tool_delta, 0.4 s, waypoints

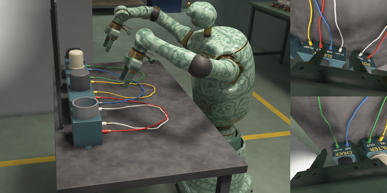R -204 595 1971, -41 91 -5, 24 6 -97, 76. L -76 596 1464, -41 91 -8, 24 2 -97, 76. Base. Camera 754, 1 41 91, 100 -3 0

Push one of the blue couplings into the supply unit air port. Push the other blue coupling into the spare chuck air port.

R520488472495501503504 L520511471497502500504 B500500500
